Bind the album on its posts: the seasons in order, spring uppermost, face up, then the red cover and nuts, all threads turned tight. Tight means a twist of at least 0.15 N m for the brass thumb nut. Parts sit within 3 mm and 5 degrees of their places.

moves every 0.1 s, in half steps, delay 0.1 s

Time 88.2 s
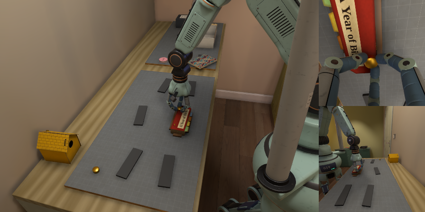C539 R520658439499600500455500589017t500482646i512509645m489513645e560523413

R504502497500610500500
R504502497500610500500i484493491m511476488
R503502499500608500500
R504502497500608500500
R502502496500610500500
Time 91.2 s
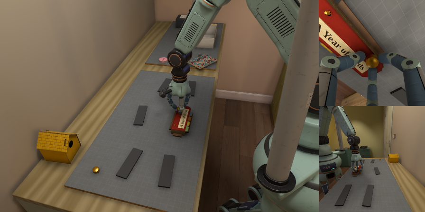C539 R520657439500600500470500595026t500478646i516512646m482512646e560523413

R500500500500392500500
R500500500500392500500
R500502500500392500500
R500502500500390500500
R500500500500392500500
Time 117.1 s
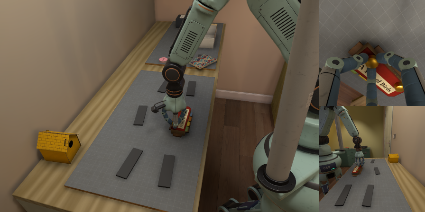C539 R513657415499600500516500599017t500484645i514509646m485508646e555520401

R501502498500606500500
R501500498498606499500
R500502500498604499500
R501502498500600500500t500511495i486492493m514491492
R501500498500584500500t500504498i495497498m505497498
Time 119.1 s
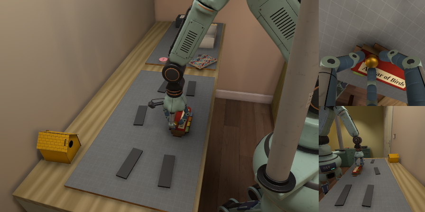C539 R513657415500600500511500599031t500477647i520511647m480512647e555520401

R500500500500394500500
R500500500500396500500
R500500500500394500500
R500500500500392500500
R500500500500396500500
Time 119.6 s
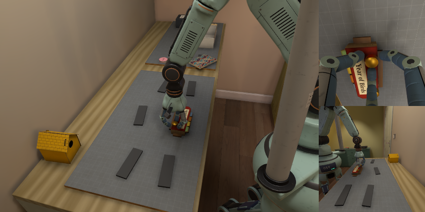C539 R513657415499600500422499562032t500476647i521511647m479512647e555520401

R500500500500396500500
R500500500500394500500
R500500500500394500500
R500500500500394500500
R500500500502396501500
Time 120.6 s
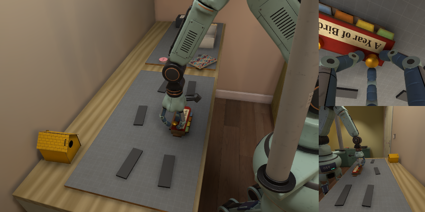C539 R513657415499600500465500406032t500476647i521511647m479512647e555520401

R500500500500396500500
R500500500500396500500
R500500500500396500500
R500500500500398500500t500505500i495497500m505497500
R500500500500414500500
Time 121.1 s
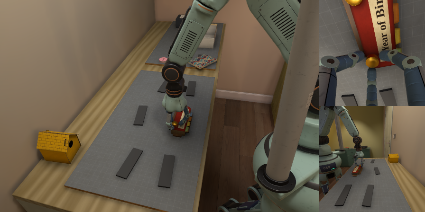C539 R513657415500600500566500425031t500476647i521511647m479512647e555520401

R500500500499438502500t500505500i495497500m505497500
R500500500499468502500t500505500i494497500m505497500
R500500500500490500500t500505500i499500500m505497500
Rt500503499i495497498m505498498
Rt500509496i488492493m512494493
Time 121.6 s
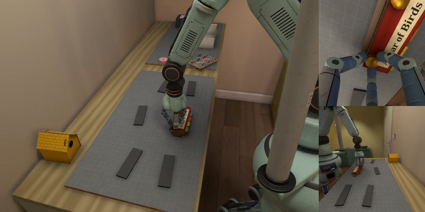C539 R513657415500600500590500456020t500482647i516510648m485508648e555520401

R500502500500508500500t500514492i481488488m518490488
R500502500500546500500t500511494i484490491m515492491
R500502500500586500500m514492492
R500502500500606500500i484493492
R500502500500608500500t500512494i482493490m515489490
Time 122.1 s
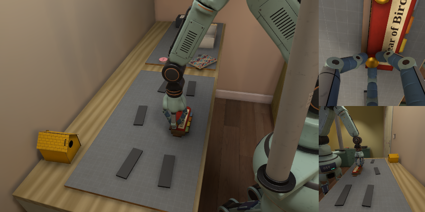C539 R513657415500600500563500422017t500483646i516507647m487509646e555520401

R500502500500608500500t500513493i480493489m517488489
R500502500500608500500t500515493i478492488m518487488
R500502500500608500500
R500502500500608500500
R500502500500608500500i478493488
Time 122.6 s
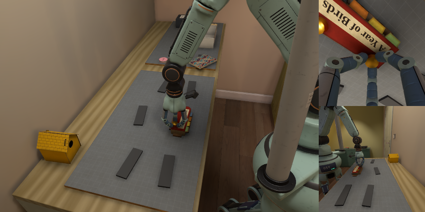C539 R513657415499600500466500406017t500483646i515506646m487509646e555520401

R500502500500608500500
R500500500500610500500
R500500500500610500500
R498502499500608500500
R500502500499606502500
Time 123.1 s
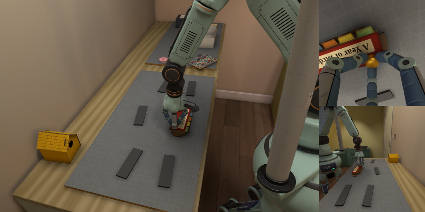C539 R513657415500600501402500479017t500484646i515507646m486509646e555520401

R500502500499610502500t500515492i478494488m518486487
R500502500500610500500
R500502500498608499500
R499502502498610499500
R499502502500608500500
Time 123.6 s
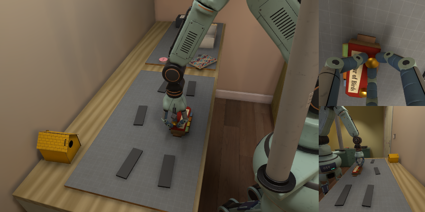C539 R513658415500600500432500573017t500484646i514508646m486508646e555520401

R500500500500608500500
R500500500500610500500
R500502500500610500500
R500502500500608500500
R500500500500608500500
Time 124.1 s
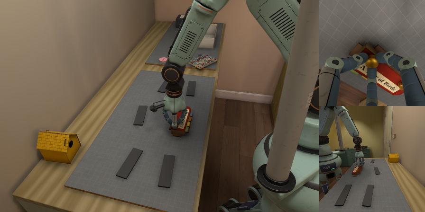C539 R513658415500600500527500596017t500484646i514508646m486509646e554520401

R500502500500610500500t500514493i477495488m518485488
R502502501500608500500i475499488
R502502501500610500500i473503488
R502502501500606500500t500511495i481498492m514488492
R501502498500586500500t500504499i494500498m505495498
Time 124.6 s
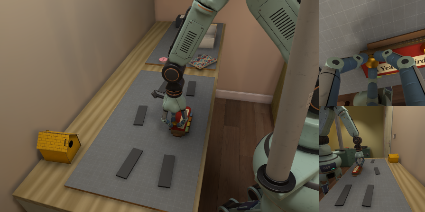C539 R513658415500600500596500528016t500484646i515504646m486510646e555520401

R501502498500562500500t500499500i501500500m499500500
R500502500500534500500t500497500i503502500m497501500
Rt500495499i504503500m495502500
Rt500494500i505507501m494502501
Ri505508501m493502501
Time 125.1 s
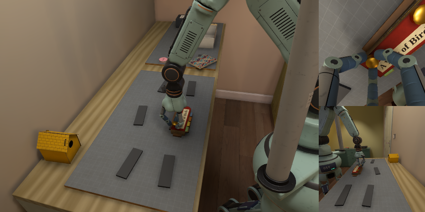C539 R513658415500600500599500489023t500480646i519504645m484511646e555520401

R501500498500492500500i505509501m493501501
R503500499500454500500i503509501m493501501
R502500501502414501500i502507501
R500500500502394501500i500505501
R500500500500394500500i499499501m499503501
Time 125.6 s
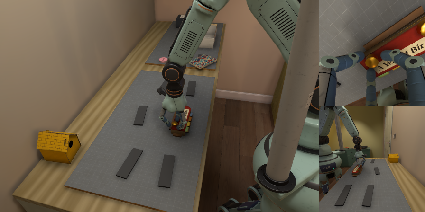C539 R513657415499600501595500532036t500476646i523515647m476511646e555520401

R500502500500390500500i498497500m500503501
R499502502500392500500i498495500m501502501
R500502500500392500500
R500502500500390500500m502501500
R500502500500390500500m502502500
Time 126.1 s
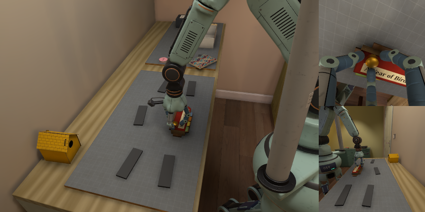C539 R513657415499600500522500597033t500476646i521512647m477512647e555520401

R499502502500392500500
R499500502500392500500m502501501
R500500500500390500500
R500502500500392500500m501501500
R500502500500394500500
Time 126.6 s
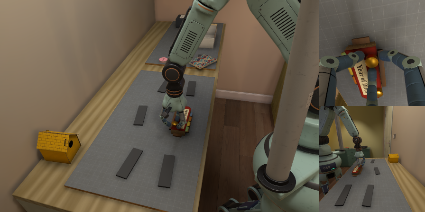C539 R514657415500600500435499576032t500476646i520512647m479512647e555520401

R500502500500392500500m500501500
R500500500500392500500
R501500498500392500500
R504502497501390498500i502496500m500499500
R503502499501392498500i503497500
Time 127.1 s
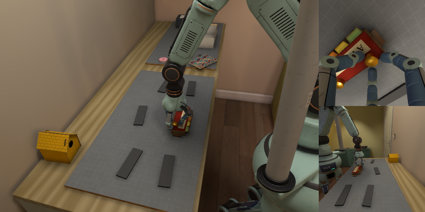C539 R513657415499600500403499476032t500476646i520513647m480513647e555520401

R500500500500390500500
R500500500500392500500
R500500500500392500500
R500500500500392500500i500501500
R499502502502394501500
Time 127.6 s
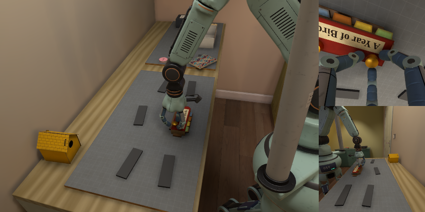C539 R513657415499600500471500404032t500476646i522511647m480512647e555520401

R500502500502392501500
R500500500500390500500i500501500
R503500499501392498500m501502500
R504502497501396498500t500504500i496498500m508502500
R501500498500414500500m506500500
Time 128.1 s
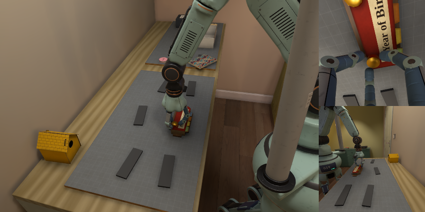C539 R513657415500600500566501425031t500476646i521512646m479510647e555520401

R500500500500438500500t500504500m505499500
R499502502500466500500t500504500i496498500m505498500
Rt500504500i496498500m504498500
Rt500504500i496498500m500501500
Rt500502499i497498498m504498498
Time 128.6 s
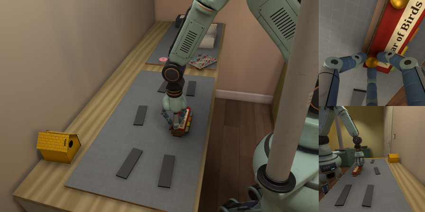C539 R513657415500600500590500456020t500482647i516510647m484509647e555520401

R502502501500508500500t500508496i489493494m512493494
R500502500500546500500t500514492i483489489m520489488
R500502500500586500500t500515492i481489488m521488487
R500502500500606500500m519489488
R502502501500610500500
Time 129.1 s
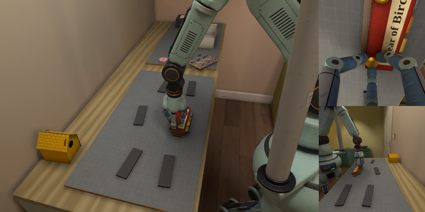C539 R513658415500600500562500422017t500483646i515508646m486508646e555520401

R502502501500608500500i481491489
R500502500500610500500
R500502500500608500500
R500502500500610500500
R501502498500610500500
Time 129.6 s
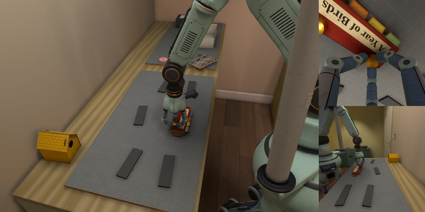C539 R513658415499600501466500406017t500484646i515508646m486508646e555520401

R501502498498610499500
R500502500498606499500
R500502500500608500500
R501502498500610500500
R501502498499610502500
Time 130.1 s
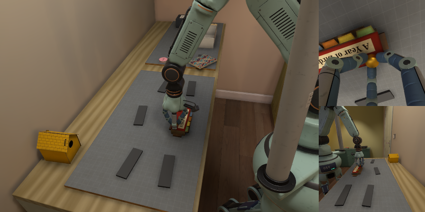C539 R513658415500600500402500479017t500484646i515508646m486508646e555520401

R500502500500610500500i480492489m518489489
R500502500500610500500
R498502499500608500500
R498502499500608500500
R498502499500608500500
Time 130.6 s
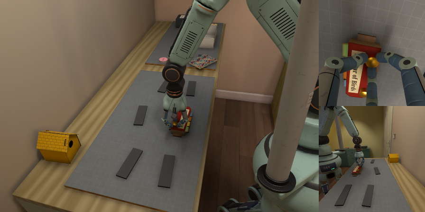C539 R514658415500600500432500573017t500484645i515508646m486508646e555520401

R500502500499610502500
R498502499499608502500
R498502499500610500500
R499502502500608500500
R499502502500608500500
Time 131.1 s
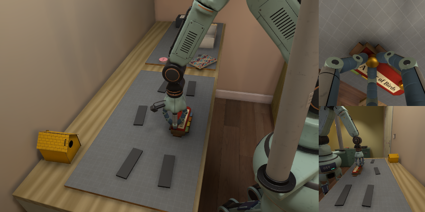C539 R514658415500600500526500597017t500484645i516507646m486508645e555520401

R499502502500610500500i477495488m517487490
R500502500500610500500i475498488m516486490
R502502501500610500500i473502488m515484490
R502502501500604500500t500510495i478501491m512489493
R502502501500586500500t500503499i495501499m504495498
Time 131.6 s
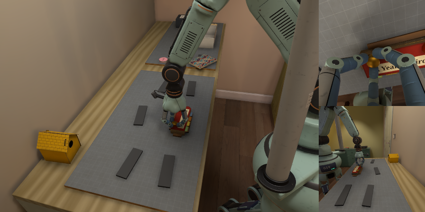C539 R513658415499600500596501528017t500485645i518499645m488511645e555520401

R502502501500564500500t500498500i502502501m499501500
R502502501500536500500t500497500i504503501m497502500
Rt500496499i505505500m496502500
Rt500497500
Rt500498500
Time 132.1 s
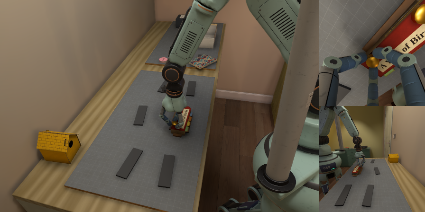C539 R513658415499600500599501490024t500480645i521501645m486511645e555520401

R502502501500492500500i503503501m497502501
R502500501500454500500
R500500500500414500500i503503502m497503501
R500500500500396500500
R499500502500392500500
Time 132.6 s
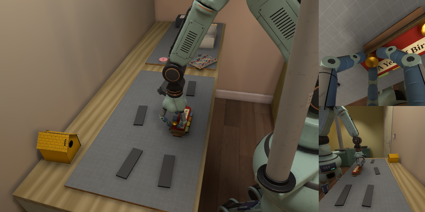C539 R514658415499600500595501533028t500479645i524505645m483513645e555520401

R499500502500392500500i503500501m500501500
R500500500500394500500i502499501m501499500
R500500500500394500500t500499500i499501500m499499500
R500500500500392500500i497502500
R500500500500392500500t500498501i496504500m498499501
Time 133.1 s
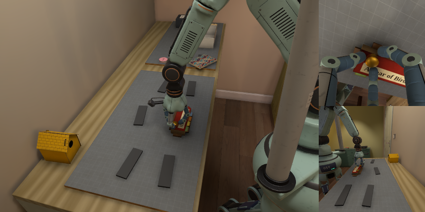C539 R514658415500600500522500598030t500479645i525506647m482513646e555520401

R500500500500392500500t500498501i497505500m498499501
R500500500500392500500i498504500
R500500500500390500500
R500502500500390500500m499500500
R500502500500392500500
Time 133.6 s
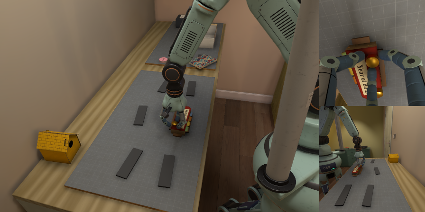C539 R514657415500600500428499569031t500477646i521511647m480512646e555520401

R500502500500392500500m499501500
R502502501500394500500
R503502499500392500500i501496500
R504502497501390498500i501495500
R505502498501390498500i504491500
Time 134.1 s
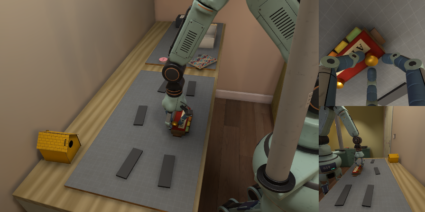C539 R513657416499600500403499476033t500477646i516521646m479512646e555520401

R508502497501388498500i507488500
R503500499500392500500i506493500
R500500500500390500500t500499500i504496500
R499502502500390500500i501500500
R500502500500392500500i499502500
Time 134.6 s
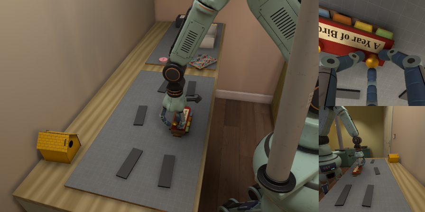C539 R514657415499600500470500405032t500477646i522508646m479512646e555520401

R500500500500390500500t500499501i499503501
R500500500502392501500
R501502498502392501500m502501500
R500502500500394500500t500505500i496498500m504498500
R500502500501416498500
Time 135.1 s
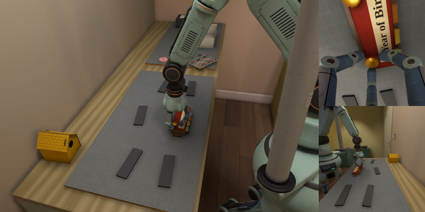C539 R514657415499600500559501419032t500476647i520512646m479512646e555520401

R500502500500440500500t500506499i497498500m504498500
R500502500500468500500t500506499i497498500m504498500
R499500502500488500500t500505500i497498500m504499500
Rt500499500i497498500m504498500
Rt500503498i497498498m504498498
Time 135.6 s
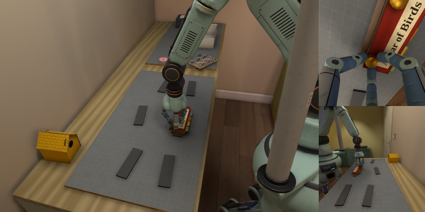C539 R513657415500600500590500456021t500483647i516510647m483509647e555520401

R502502501500508500500t500509495i489493494m511494494
R500502500500546500500t500516492i483489489m518490489
R500502500500586500500t500516492i482489489m519489489
R500502500502606501500
R500502500500608500500m516488490
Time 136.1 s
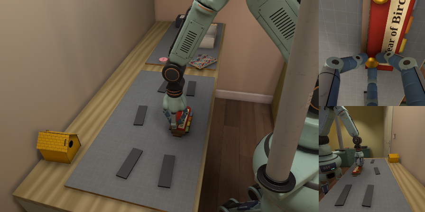C539 R514658415500600500563500422017t500484646i514508645m486509645e555520401

R502502501500610500500m515487490
R505502503498608499500i477493489m511487492
R504502502498610499500i479492489m516488489
R504502500500612500500
R503502499500610500500t500514493i482488489m519489488
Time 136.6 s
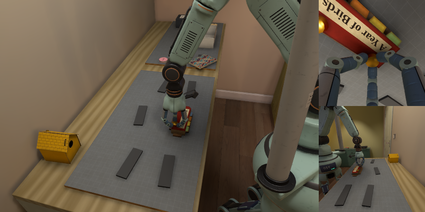C539 R513658415499600500477500403017t500484646i516508646m487509645e555520401

R503502499498608499500
R503502499498610499500
R503502499498608499500
R501502498500610500500
R502502496500610500500
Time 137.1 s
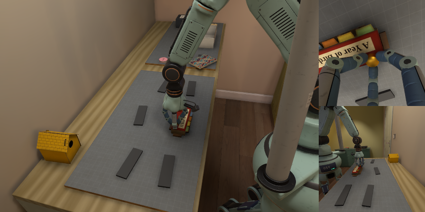C539 R513658416499600500405499470017t500484646i517507646m488510645e555520401

R502502496500610500500
R501502498500608500500
R501502498499608502500i478494489m515487488
R498502499499610502500
R498502499500612500500
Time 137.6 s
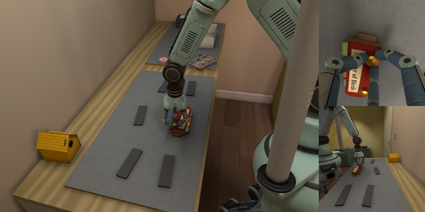C539 R514658416499600500431499573017t500484646i519504646m490511645e555520401

R496502498500610500500
R496502498499608502500i477493489m514487490
R497502501501608503500
R497502501502610501500
R496502503500608500500
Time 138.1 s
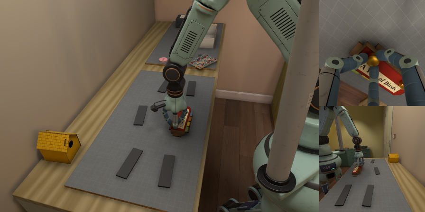C539 R514658415499600500526500596017t500484645i519506646m490510644e555520401

R498502504500610500500
R498502504500610500500t499513494i475495488m514486489
R498502504500610500500i473499488
R500502504501606498500t500510496i479498491m510490493
R502502505501586498500t500503499i493503499m504496498
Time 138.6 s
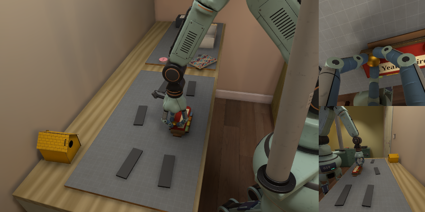C539 R513658415499600500596501528018t500485645i520496645m490512644e555520401

R504500506501562498500t500498500i503506502m501500500
R504502504500536500500t500496500i506507502m499501500
R503502504t500496499i507507501m498502499
hold
hold
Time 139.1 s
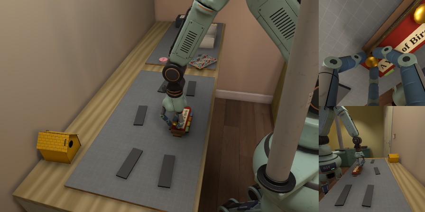C539 R514658415499600500599501489025t500480646i522500644m487513645e555520402

R500500500501454498500i505503502
R500500500503410499500i505503502
R499500502502392501500i505503502
R499500502500392500500
R499500502498394499500
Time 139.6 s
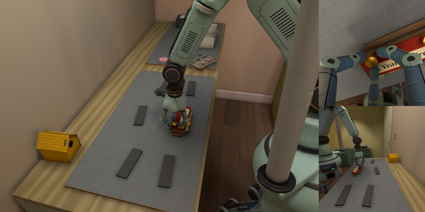C539 R514658416499600501586500551029t500479645i526504646m486514644e555520401

R500500500500394500500i499499500
R500500500500392500500t500499501i497500500m498500501
R500500500500392500500i496501500m497500501
R500500500500392500500t500498501i496504500m496499502
R500500500500392500500i497504500
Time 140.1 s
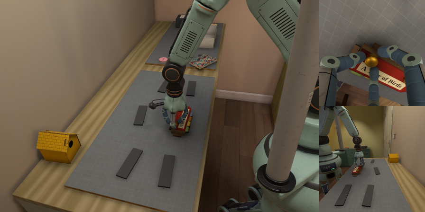C539 R513658416499600501503499600029t500478646i525506646m484513645e555520401

R500500500500394500500m498499501
R500500500500392500500m499500500
R500500500500390500500
R500500500500390500500
R500500500500394500500
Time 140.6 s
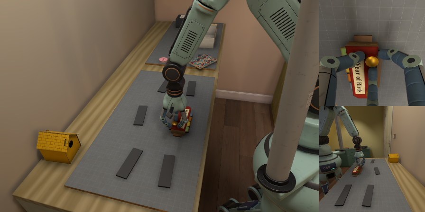C539 R513657416499600500417499555030t500477646i523509646m482513646e555520401

R500502500500394500500
R500502500501390498500
R500500500503390499500
R500500500500394500500
R500502500500394500500
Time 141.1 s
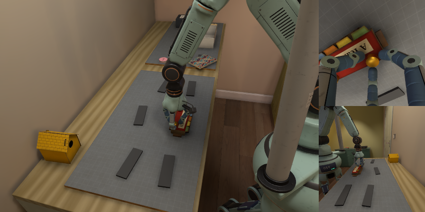C539 R513657416499600501409500458030t500477646i522509646m482513646e555520401

R500502500500394500500
R500500500500392500500
R500500500500392500500i501499501
R500502500502394501500
R500502500502392501500
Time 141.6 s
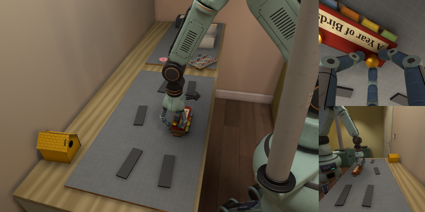C539 R513657416500600500486500401030t500477646i522509646m482513646e555520401

R500502500500396500500t500504501i495500501m502497501
R500502500500414500500
R500502500500438500500t500505500i495499500
R499502502500468500500t500506500i496497500m504497500
R499502502500490500500t500501500i496497500m505497500
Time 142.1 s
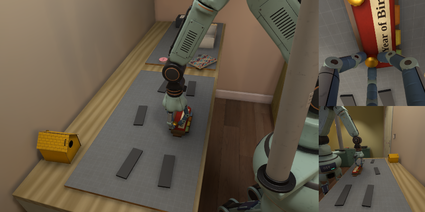C539 R514657416500600500559500420022t500481647i516510647m483510647e555520401

Rt500503498i497497498m504498498
Rt500509495i489493493m512493493
R500504500502508501500t500516492i482489488m519489488
R500502500500544500500t500521489i475486483m525486483
R500502500500584500500
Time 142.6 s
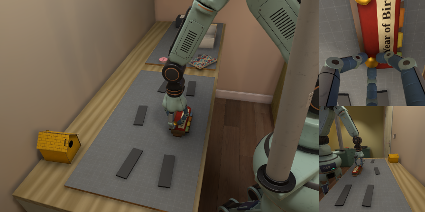C539 R513658416499600500559501420018t500483646i514508646m485509646e555520401

R502502501500602500500m523485484
R502502501500604500500i473490483m521482484
R502502501498606499500i472492484m520480484
R502502501498608499500
R500502500500606500500i471494484m520479484
